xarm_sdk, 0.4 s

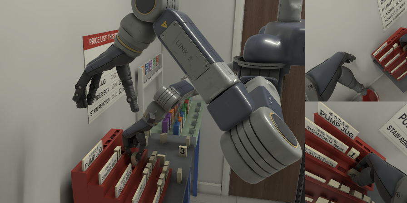R 466 121 125, -4 3 -100, 99 15 -3, 3, tips 15 33 124, 16 58 126, 7 45 65, -10 42 57, -22 41 52. L 373 418 411, 0 0 -100, -100 0 0, 96, tips 15 12 123, 21 -106 124, 4 -106 125, -13 -107 122, -28 -104 102. Base. Camera 44 961 610, 37 -88 -30, -92 -39 0
right.set_servo_cartesian([466.4, 121.0, 124.8, -178.2, -2.1, 98.3])
right.set_gripper_position(30)
right.move_thumb(15.3, 32.9, 124.3)
right.move_index(15.7, 57.8, 125.9)
right.move_middle(6.7, 44.7, 64.8)
right.move_ring(-10.0, 42.1, 57.4)
right.move_little(-21.8, 41.0, 52.1)
left.set_servo_cartesian([373.1, 418.4, 411.3, 179.8, -0.2, -89.9])
left.set_gripper_position(850)
left.move_thumb(15.1, 12.0, 123.1)
left.move_index(21.1, -105.7, 124.2)
left.move_middle(4.0, -106.2, 125.3)
left.move_ring(-12.5, -106.9, 121.5)
left.move_little(-28.1, -104.4, 102.2)
base.move(0.0, 0.0, 0.0)

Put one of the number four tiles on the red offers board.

right.set_servo_cartesian([466.3, 120.8, 126.8, -178.2, -2.1, 98.3])
right.set_gripper_position(90)
right.move_thumb(15.3, 27.7, 124.5)
right.move_index(14.7, 62.3, 125.9)
right.move_middle(6.7, 44.6, 64.6)
right.move_ring(-10.4, 41.5, 58.1)
right.move_little(-21.6, 41.0, 51.9)
left.set_servo_cartesian([373.3, 418.0, 411.3, 179.9, -0.1, -89.9])
base.move(0.0, -0.2, 0.0)
